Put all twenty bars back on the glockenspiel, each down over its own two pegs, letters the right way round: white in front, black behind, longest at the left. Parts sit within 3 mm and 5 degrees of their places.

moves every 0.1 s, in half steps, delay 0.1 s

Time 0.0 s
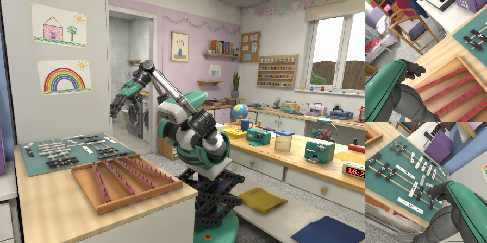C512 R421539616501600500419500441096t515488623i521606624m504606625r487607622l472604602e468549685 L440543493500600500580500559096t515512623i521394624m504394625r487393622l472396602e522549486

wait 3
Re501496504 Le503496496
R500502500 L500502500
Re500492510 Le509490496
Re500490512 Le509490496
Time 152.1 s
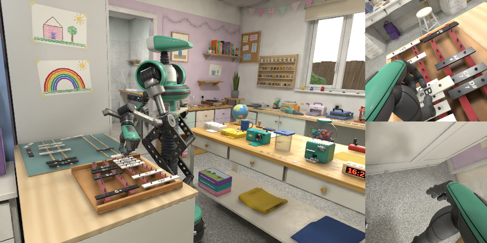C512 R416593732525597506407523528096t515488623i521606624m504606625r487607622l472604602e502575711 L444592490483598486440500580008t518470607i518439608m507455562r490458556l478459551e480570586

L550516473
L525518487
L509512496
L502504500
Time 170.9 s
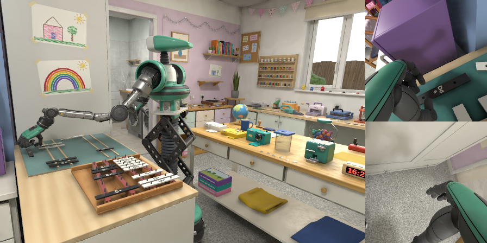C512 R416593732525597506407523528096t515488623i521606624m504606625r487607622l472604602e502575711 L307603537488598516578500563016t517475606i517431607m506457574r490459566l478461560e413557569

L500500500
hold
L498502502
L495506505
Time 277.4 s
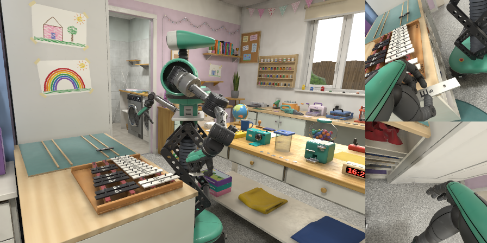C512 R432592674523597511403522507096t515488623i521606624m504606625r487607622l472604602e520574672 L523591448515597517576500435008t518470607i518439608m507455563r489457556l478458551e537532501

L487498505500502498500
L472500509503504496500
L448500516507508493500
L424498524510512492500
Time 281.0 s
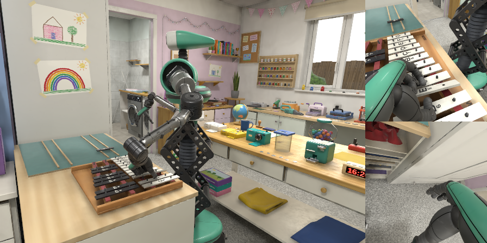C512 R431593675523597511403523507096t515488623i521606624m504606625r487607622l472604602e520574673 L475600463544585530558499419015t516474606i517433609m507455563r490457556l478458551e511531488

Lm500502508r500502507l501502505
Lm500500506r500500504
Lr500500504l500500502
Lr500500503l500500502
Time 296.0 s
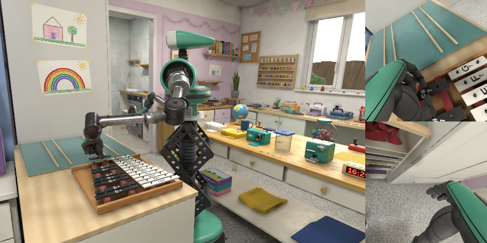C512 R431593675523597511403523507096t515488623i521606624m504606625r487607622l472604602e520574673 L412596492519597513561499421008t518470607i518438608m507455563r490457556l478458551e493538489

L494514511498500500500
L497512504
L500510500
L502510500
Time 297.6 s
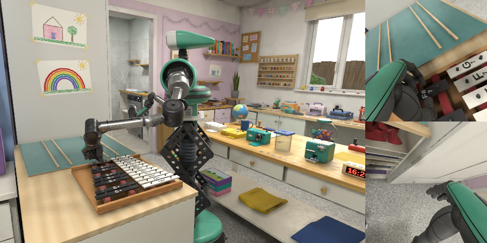C512 R431593675523597511403523507096t515488623i521606624m504606625r487607622l472604602e520574672 L412602493519597512561498421015t518474607i517432608m507457568r490459560l478459554e492540490

Lm500499504r500502504
Li500501500m499499503l501501504
Ll500500502
Lm500500501r500499502l500500501
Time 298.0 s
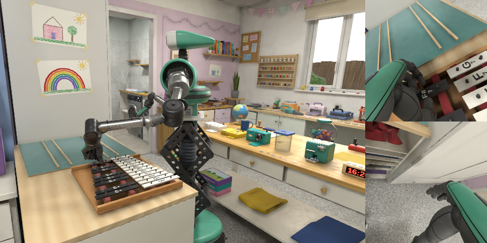C512 R431593675523597511403523507096t515488623i521606624m504606625r487607622l472604602e520574672 L412602493519597512561498421015t517474607i517433608m506456574r490460565l479460559e492540490

hold
hold
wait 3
L502488500
L502472500
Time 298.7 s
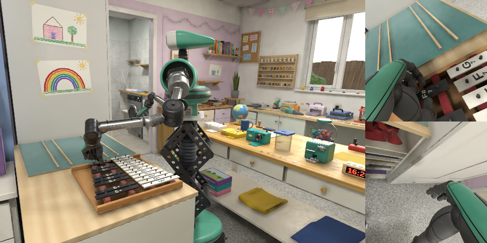C512 R431593675523597511403523507096t515488623i521606624m504606625r487607622l472604602e520574672 L412601493519597512561498421014t517474607i517433608m506456574r490460566l479460559e492540490

L500448500
L500428502t500502499i500497499
L499412504t499508500i499492499
L496404507t499511502i499489501e503468484
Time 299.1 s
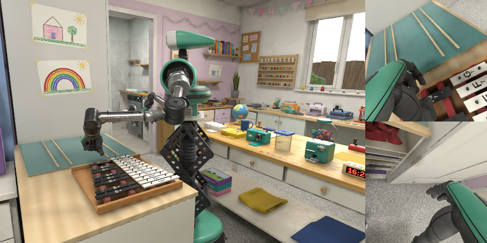C512 R431593675523597511403523507096t515488623i521606624m504606625r487607622l472604602e520574673 L411587494519597512561498421019t517477606i517429607m506456574r490460566l479460559e494536488

L484406521497500504500e497468485
L468418536494500509500i499496501
L451442553491500515500
L440466565489500516500
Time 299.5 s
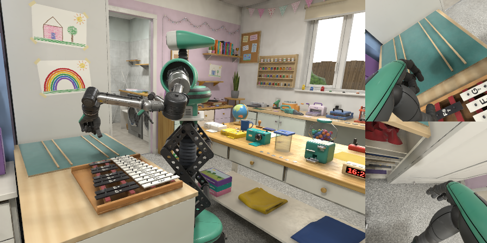C512 R431593675523597511403523507096t515488623i521606624m504606625r487607622l472604602e520574673 L404570501513599508561499421031t516485609i516421609m506456574r490460566l479460559e492531486

L438486565491500516500
L445496558493500517500
L461500541493500513500
L476500526496500509500
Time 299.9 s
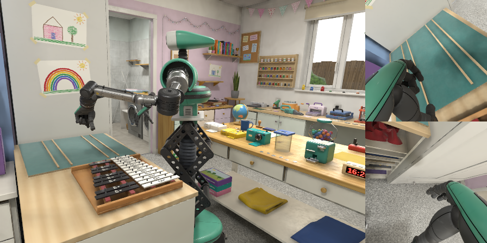C512 R431593675523597511403523507096t515488623i521606624m504606625r487607622l472604602e520574673 L392568512502600501561499421031t516485609i516421609m506456574r490460566l479460559e486527485

L487502512
hold
hold
hold
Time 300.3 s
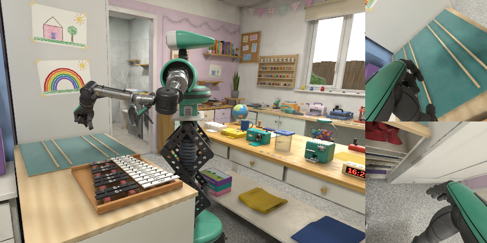C512 R431593675523597511403523507096t515488623i521606624m504606625r487607622l472604602e520574673 L391568514500600500561500421031t516485609i516421609m506456574r490460566l479460559e485527485

hold
hold
hold
hold
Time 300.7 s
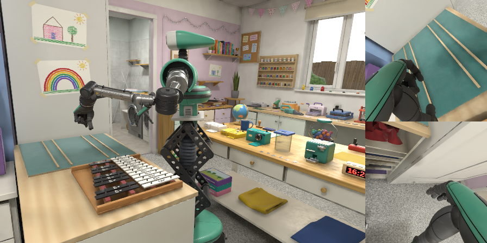C512 R431593675523597511403523507096t515488623i521606624m504606625r487607622l472604602e520574673 L391568514500600500561500421031t516485609i516421609m506456574r490460566l479460559e485527485

hold
hold
hold
hold
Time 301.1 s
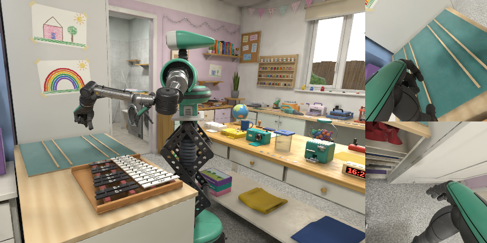C512 R431593675523597511403523507096t515488623i521606624m504606625r487607622l472604602e520574673 L391568514500600500561500421031t516485609i516421609m506456574r490460566l479460559e485527485

done
